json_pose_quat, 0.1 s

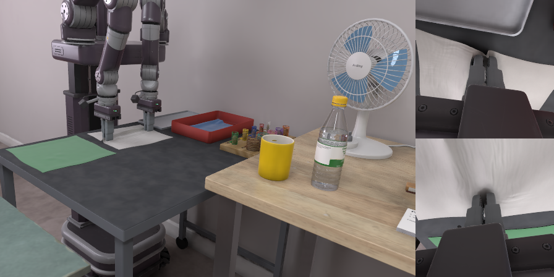R 246 -208 14, -1 0 -100, 100 0 -1, 8. L 249 -10 14, 0 0 -100, 100 -1 0, 7. Base. Camera 1293 -967 421, -58 76 -30, 78 62 7
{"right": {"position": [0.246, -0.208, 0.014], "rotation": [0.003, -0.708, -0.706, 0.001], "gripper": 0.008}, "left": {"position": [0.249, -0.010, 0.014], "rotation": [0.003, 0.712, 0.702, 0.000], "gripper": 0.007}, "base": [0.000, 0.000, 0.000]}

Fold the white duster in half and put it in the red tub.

{"right": {"position": [0.246, -0.208, 0.012], "rotation": [0.002, -0.709, -0.706, 0.002], "gripper": 0.007}, "left": {"position": [0.249, -0.009, 0.012], "rotation": [0.002, 0.713, 0.701, 0.001], "gripper": 0.005}}
